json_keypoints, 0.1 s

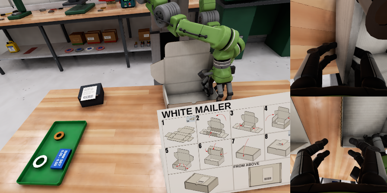R 555 160 106, 5 9 -99, -99 -9 -6, 53, tips 19 -34 146, 18 35 146, -18 34 146, -18 -34 146. L 434 164 26, 2 -25 -97, 9 -96 25, 7, tips 19 12 144, 18 -11 144, -18 -11 144, -18 11 144. Base. Camera 1128 -104 601, -77 -8 -63, -2 99 -10
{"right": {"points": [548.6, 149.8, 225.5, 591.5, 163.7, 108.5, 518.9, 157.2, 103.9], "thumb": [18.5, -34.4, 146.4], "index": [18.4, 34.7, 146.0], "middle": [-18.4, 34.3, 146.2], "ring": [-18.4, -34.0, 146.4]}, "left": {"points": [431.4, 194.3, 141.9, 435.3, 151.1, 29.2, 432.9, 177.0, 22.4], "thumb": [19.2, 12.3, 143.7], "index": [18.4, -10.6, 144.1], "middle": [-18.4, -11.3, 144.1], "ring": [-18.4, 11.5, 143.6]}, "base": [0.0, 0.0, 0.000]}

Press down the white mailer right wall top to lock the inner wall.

{"right": {"points": [552.1, 146.5, 221.5, 595.1, 160.0, 104.4, 522.2, 154.1, 99.9], "thumb": [18.5, -33.8, 146.5], "index": [18.4, 35.0, 146.0], "middle": [-18.4, 34.7, 146.2], "ring": [-18.4, -33.9, 146.3]}, "left": {"points": [431.6, 194.4, 141.1, 435.0, 154.3, 27.6, 433.2, 173.6, 22.5], "thumb": [19.2, 3.3, 139.8], "index": [17.4, 1.4, 138.1], "middle": [-19.4, 0.7, 139.1], "ring": [-19.4, -3.5, 136.6]}, "base": [0.1, 0.0, 0.000]}
